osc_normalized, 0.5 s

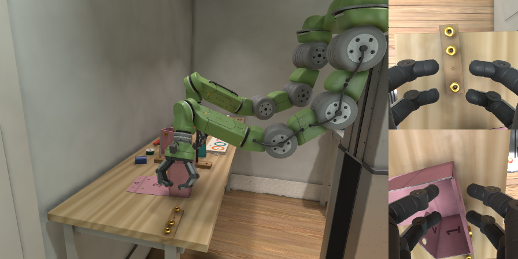R 552 -25 167, 0 0 -100, -98 20 0, 31, tips 19 -23 147, 18 24 146, -18 23 147, -18 -23 146. L 564 261 109, 7 38 -92, 99 -15 1, 30, tips 19 23 130, 18 -23 130, -18 -23 130, -18 23 131. Base. Camera 403 958 487, 14 -96 -25, -99 -15 2

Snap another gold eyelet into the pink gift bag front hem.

[0.040, -0.060, 0.002, 0.006, 0.008, -0.375, 0.49, 0.000, -0.008, 0.001, 0.000, 0.000, 0.000, 0.000, 0.000, 0.000, 0.000, 0.000, 0.000, 0.046, 0.333, -0.222, 0.368, -0.035, -0.057, 0.52, 0.000, 0.000, 0.000, 0.000, 0.000, 0.000, 0.000, 0.000, 0.000, 0.000, 0.000, 0.000, 0.000, 0.000, 0.000]
